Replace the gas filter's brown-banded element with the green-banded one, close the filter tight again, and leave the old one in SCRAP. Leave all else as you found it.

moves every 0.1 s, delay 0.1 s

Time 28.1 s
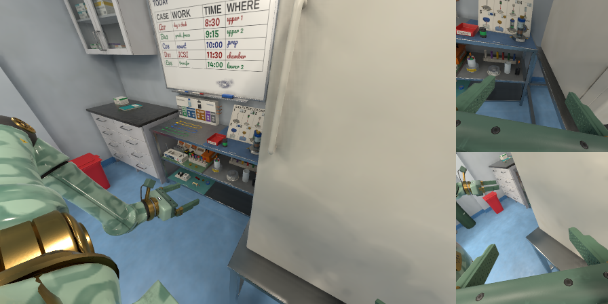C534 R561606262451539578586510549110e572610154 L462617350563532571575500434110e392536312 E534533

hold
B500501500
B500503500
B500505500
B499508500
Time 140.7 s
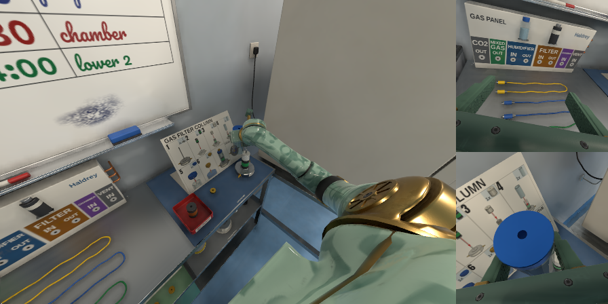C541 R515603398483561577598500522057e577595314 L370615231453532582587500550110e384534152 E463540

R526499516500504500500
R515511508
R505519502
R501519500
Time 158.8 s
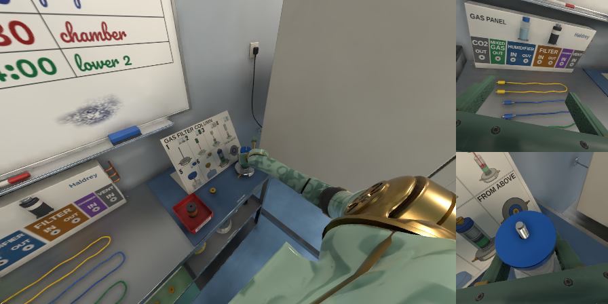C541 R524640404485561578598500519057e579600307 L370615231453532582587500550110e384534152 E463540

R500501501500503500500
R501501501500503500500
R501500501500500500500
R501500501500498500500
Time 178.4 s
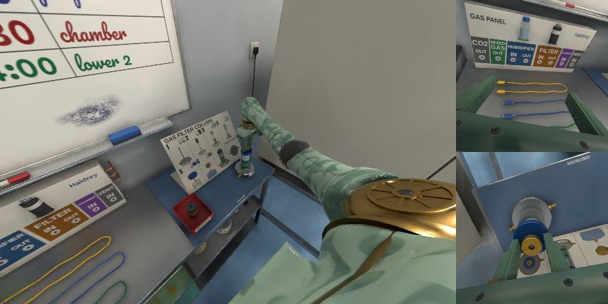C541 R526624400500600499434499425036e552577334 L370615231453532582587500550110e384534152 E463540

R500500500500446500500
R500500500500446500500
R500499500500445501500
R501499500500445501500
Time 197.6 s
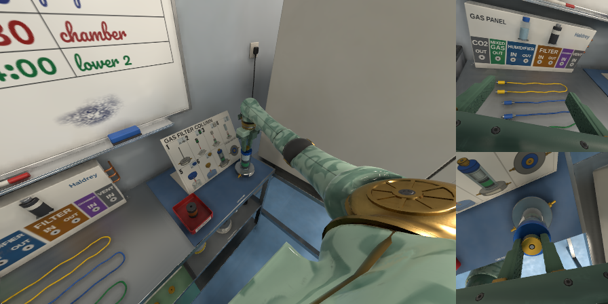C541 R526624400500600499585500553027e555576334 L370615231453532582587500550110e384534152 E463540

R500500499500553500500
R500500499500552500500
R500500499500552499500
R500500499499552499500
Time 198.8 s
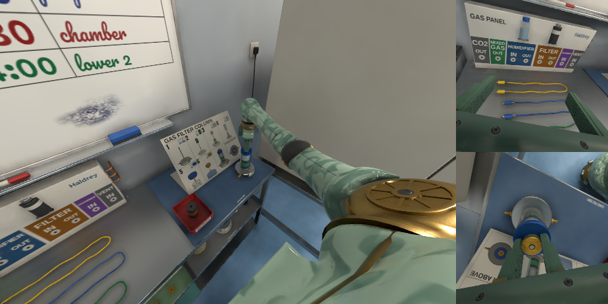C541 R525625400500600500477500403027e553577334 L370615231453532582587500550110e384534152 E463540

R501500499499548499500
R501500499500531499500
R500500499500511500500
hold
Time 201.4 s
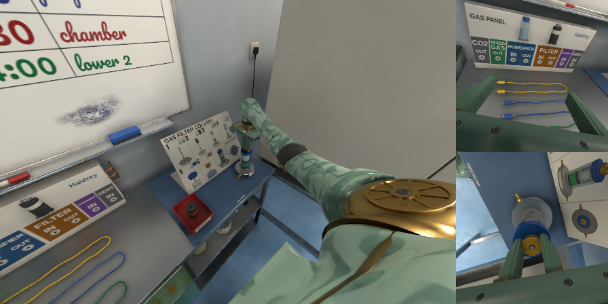C541 R525625400500600500437500578026e551579333 L370615231453532582587500550110e384534152 E463540

R500499499500511500500
R500499499500510500500
hold
hold
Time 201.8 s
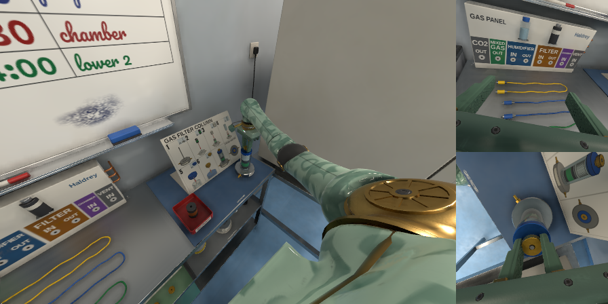C541 R525625400500600500445500584026e550579333 L370615231453532582587500550110e384534152 E463540

R500499499500500500500
hold
hold
hold
R500499499500500500519
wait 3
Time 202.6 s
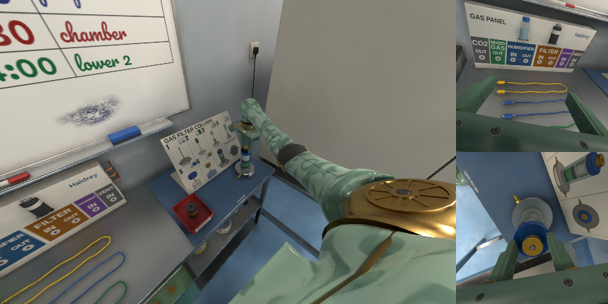C541 R525625400500600500446500584045e550579333 L370615231453532582587500550110e384534152 E463540

hold
R501495500
R501490500
R501486499503501501500
R501485498506501501500
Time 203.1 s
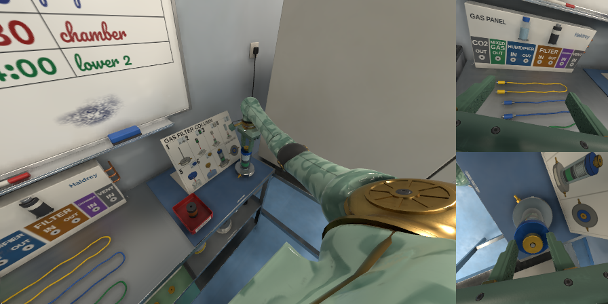C541 R526623400500600500446500584045e551579333 L370615231453532582587500550110e384534152 E463540

R502487493510500502500
R503489488513500502500
R504491483515500503500
R504493480516500503500
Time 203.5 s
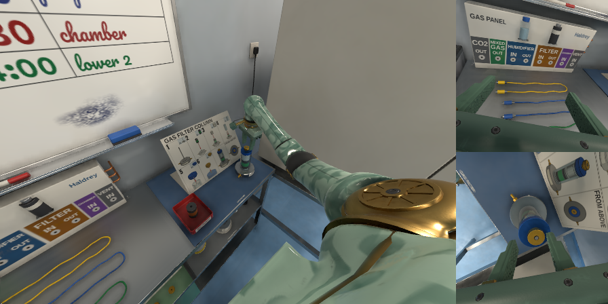C541 R526617397498599515446486583045e559586328 L370615231453532582587500550110e384534152 E463540

R504495479516500503500
R504496480516500503500
R504497480516501503500
R504497480516501503500
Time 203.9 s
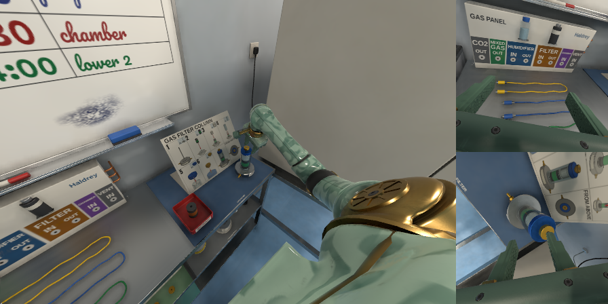C541 R527614388493592538447464577045e574594317 L370615231453532582587500550110e384534152 E463540

R504497481515500503500
R504498483514500502500
R503498487510500501500
R501499492506500501500
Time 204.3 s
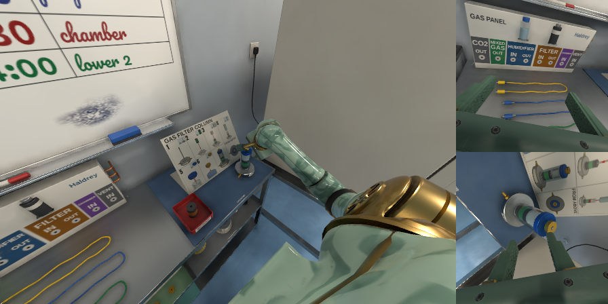C541 R529613380490580559450445567045e583600305 L370615231453532582587500550110e384534152 E463540

R500500496
R500500499501500500500
hold
hold
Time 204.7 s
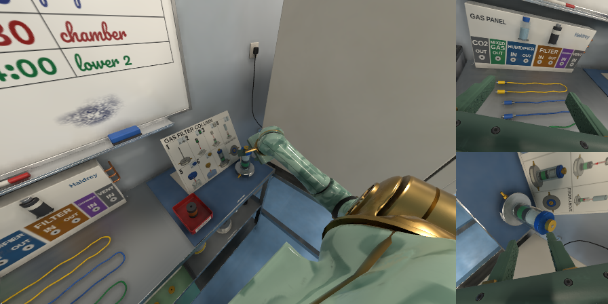C541 R529613378489577563450441563045e585601301 L370615231453532582587500550110e384534152 E463540

hold
hold
hold
hold
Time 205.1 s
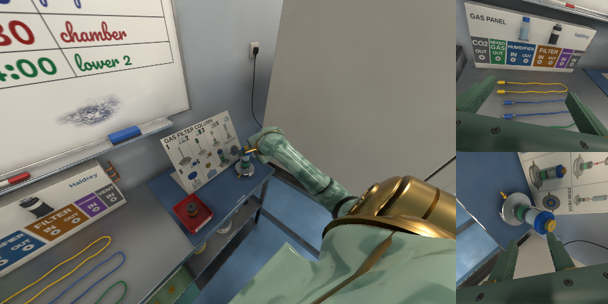C541 R529613378490577563450441563045e585601301 L370615231453532582587500550110e384534152 E463540

hold
hold
hold
hold
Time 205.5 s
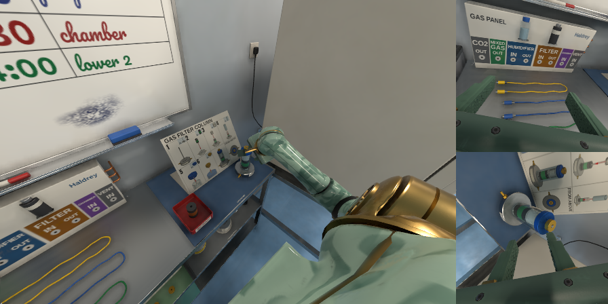C541 R529613378490577563450441563045e585601301 L370615231453532582587500550110e384534152 E463540

done
